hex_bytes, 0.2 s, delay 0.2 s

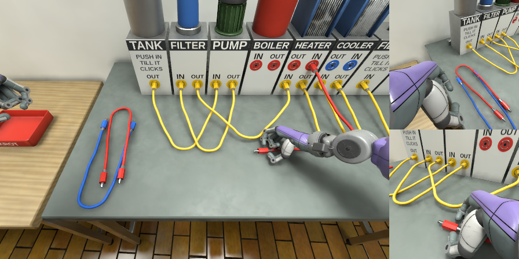R 219 497 303, -52 85 -9, -17 0 99, 15, tips 17 26 106, 17 68 108, 7 44 74, -10 40 66. L -397 310 282, 41 87 -26, -18 -21 -96, 16, tips 17 -25 106, 17 -69 108, 6 -43 74, -10 -40 66. Base. Head 0 52. Camera 501, 0 79 62, 100 0 0

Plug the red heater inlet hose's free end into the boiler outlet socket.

7FE808809800800800D63800800800800800800800800800800800800800800800800800800D53800800800800800800800800800800800800800800800800800
